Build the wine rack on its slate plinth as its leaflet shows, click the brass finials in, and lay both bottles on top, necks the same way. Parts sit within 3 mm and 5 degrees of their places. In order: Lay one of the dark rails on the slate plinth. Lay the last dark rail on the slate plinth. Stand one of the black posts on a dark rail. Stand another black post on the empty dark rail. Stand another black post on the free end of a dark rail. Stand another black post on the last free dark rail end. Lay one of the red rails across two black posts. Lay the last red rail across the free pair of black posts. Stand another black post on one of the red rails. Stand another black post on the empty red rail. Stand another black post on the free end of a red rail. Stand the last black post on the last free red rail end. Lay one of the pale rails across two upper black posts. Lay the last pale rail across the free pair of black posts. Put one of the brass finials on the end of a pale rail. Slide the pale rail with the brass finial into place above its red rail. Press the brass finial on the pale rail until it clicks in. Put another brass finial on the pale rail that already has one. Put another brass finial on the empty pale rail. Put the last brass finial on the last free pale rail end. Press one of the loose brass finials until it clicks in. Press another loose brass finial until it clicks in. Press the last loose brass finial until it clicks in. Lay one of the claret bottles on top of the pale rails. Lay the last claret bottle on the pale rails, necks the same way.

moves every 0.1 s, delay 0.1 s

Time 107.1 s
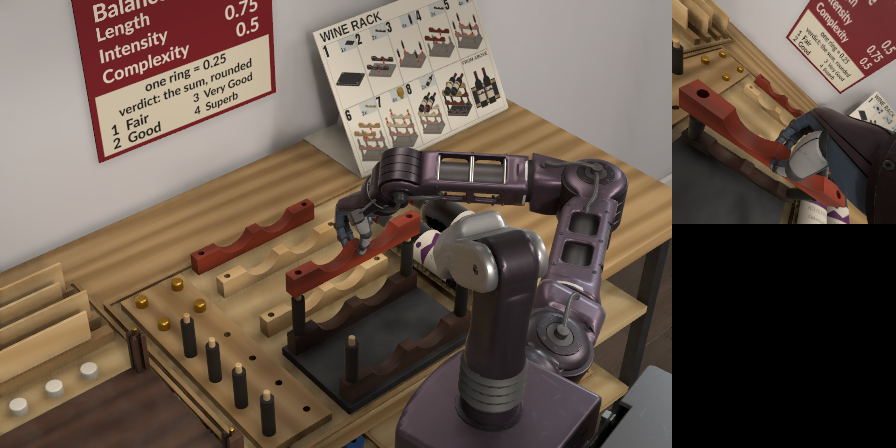C538 R505760571502600497441504580017t512525604i519554605m505556604r491536547l482535543e585715540

R499505499
R499505498
R499505498
R500505499
R500499499
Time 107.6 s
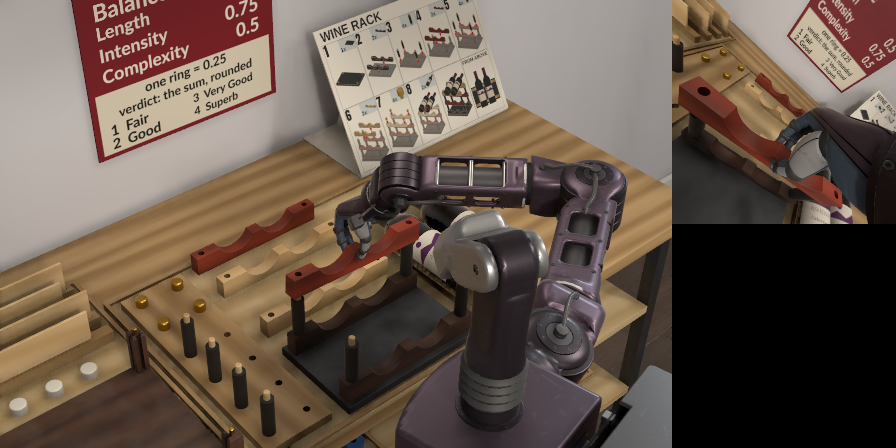C538 R505761571501600497441503580017t511525604i519554605m505556604r491536547l482535543e585715540

hold
hold
hold
hold
hold
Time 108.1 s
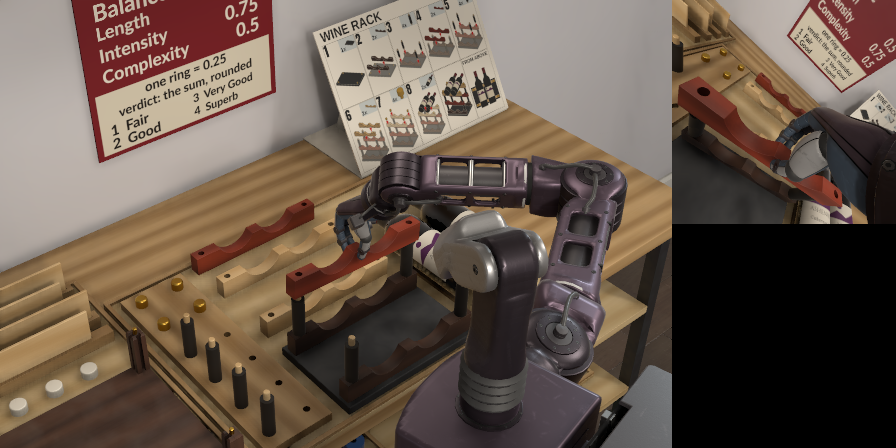C538 R505761571502600497441504580017t511525604i519554605m505556605r491536547l482535543e585715540

R499498499
R499497499t504517495m500494498
R499496499
R499497499500501500500
R499499499501501499500
R499501499
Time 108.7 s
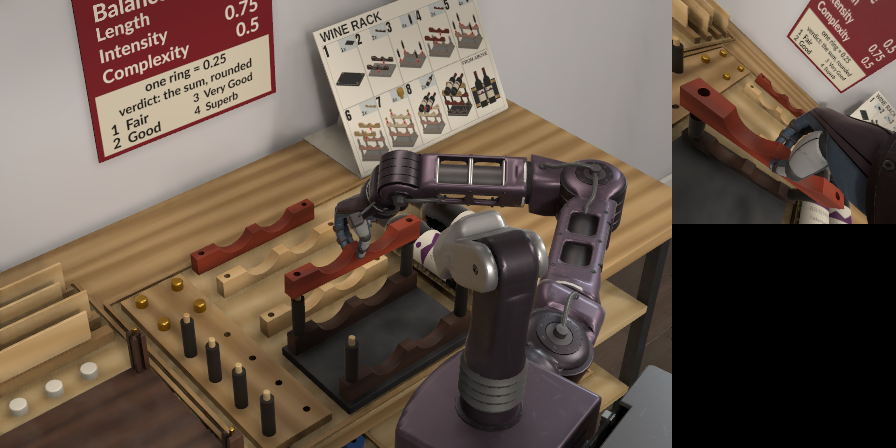C538 R505760571502600496441504581017t512525604i519554605m505556604r491536547l482535543e584715540

R499503499502500498500
R499504499502500498500
R499504498502500498500
R499504498502500498500
R500502498502500498500
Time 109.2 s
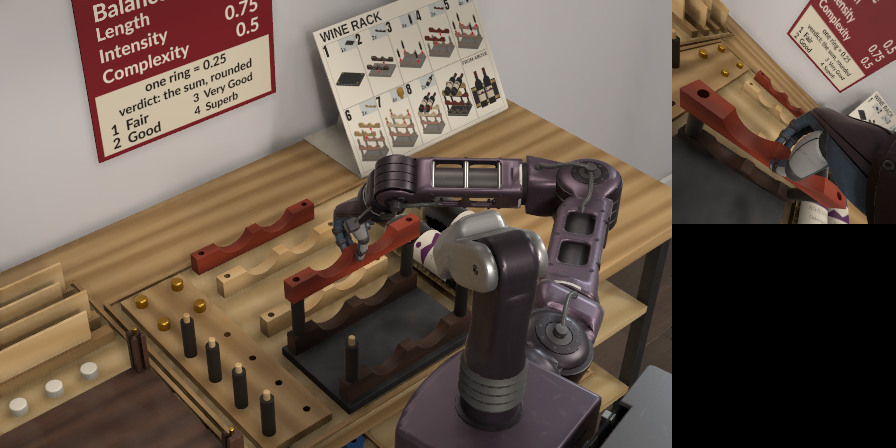C538 R504762571505600499441503581017t512525604i519554605m505556604r491536547l482535543e583715541

R500501498
hold
hold
Rt502509498i500493498m500497499
R499498499t501500500i500500501m500499500
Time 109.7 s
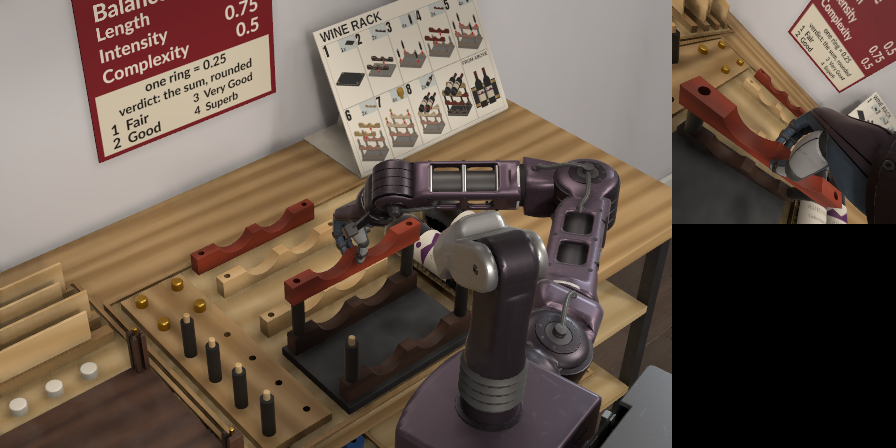C538 R505763571506600500441503581017t512525604i519554605m505556604r491536547l482535543e583715541

Rt500498500i500502500m500502500
R500497499t500496500i499504500m500504500
R500493499t500493500i500507499m500508500r500500501l500500501
R500488499t500493500r500500503l501497503
R500481499t500496500m500502501r500499504l500499503
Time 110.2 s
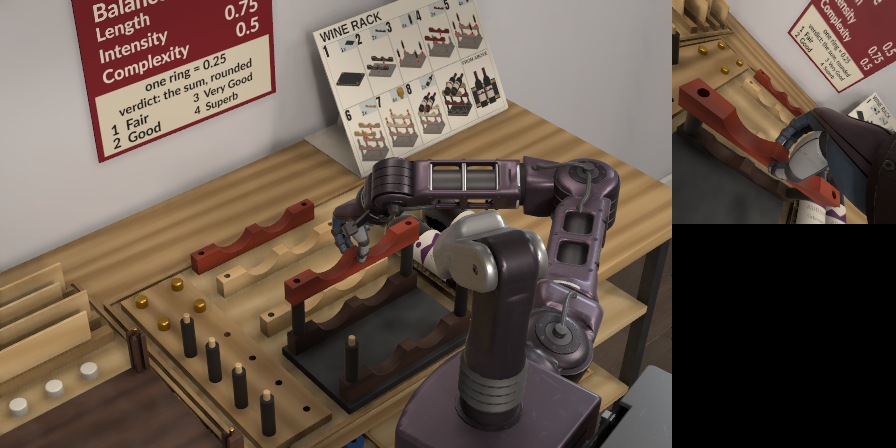C538 R505761571506600501441503581028t512519605i519560605m505561605r491536548l482535543e583714541

R500478498r500498506l500498505
R500479499m500499500
R499485499r500500503l501499503
R499492499r500500502
Rt501500500l501500501
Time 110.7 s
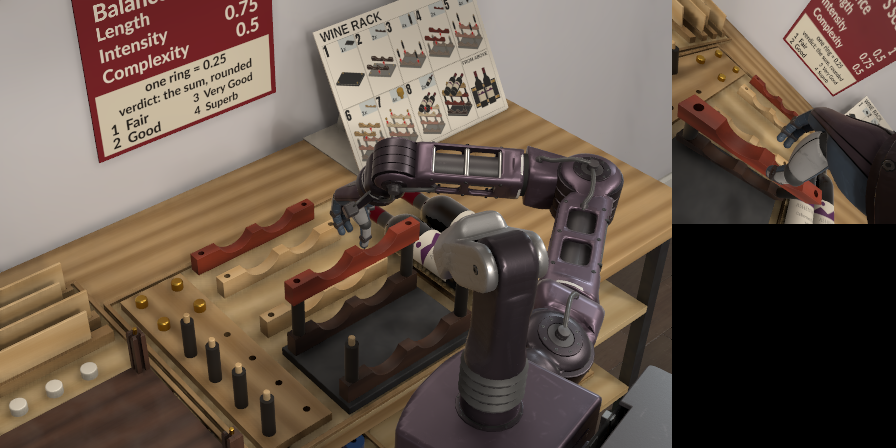C538 R504753571506600501441503581033t512517605i520562605m505562605r491534554l482533549e583712541

Rl500500501
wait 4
R500500500
hold
hold
hold
B501499500
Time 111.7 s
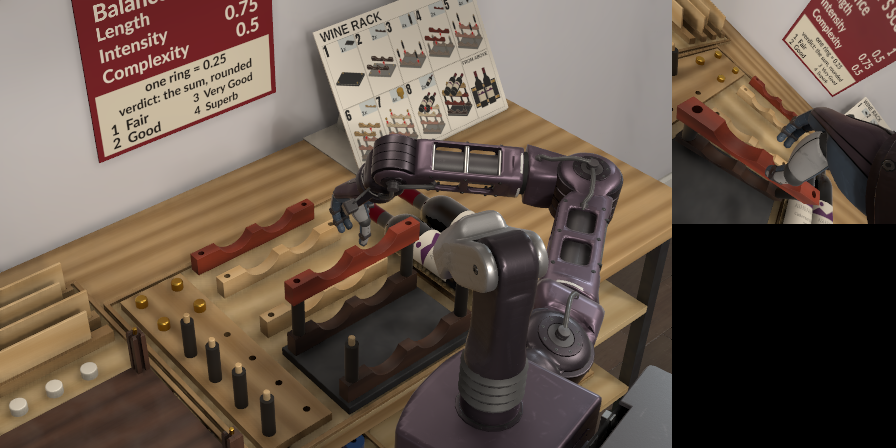C538 R505753571506600501441503581033t513517605i520562605m505562605r491534555l482532550e583713541

B508495500
B520486500
B533477500
B542470499
B544469499
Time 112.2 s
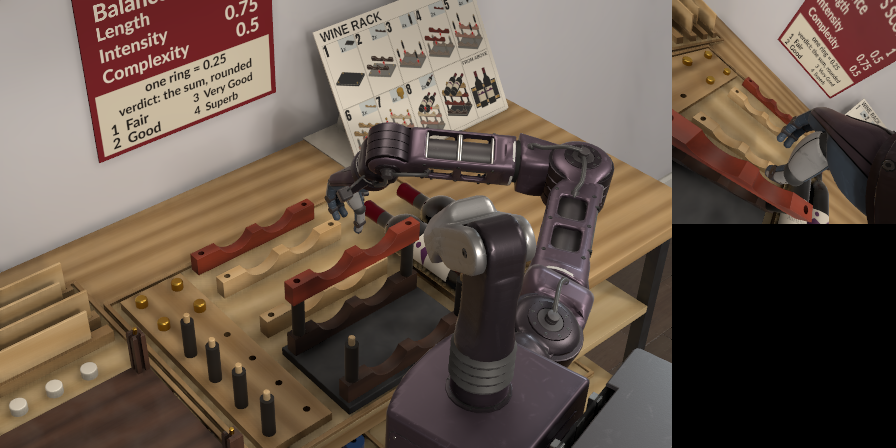C538 R501753584506600501442503581033t513517605i520562605m505562605r491534555l482532550e579713554

B539473499
B529480500
B515490500
hold
hold
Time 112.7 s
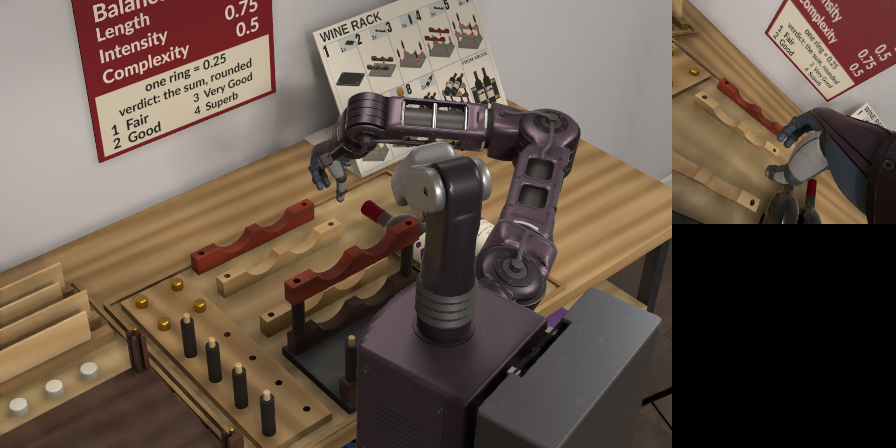C538 R496753600506600500442503581033t513517605i520562605m505562605r491534555l482532550e574712568

hold
hold
hold
hold
hold
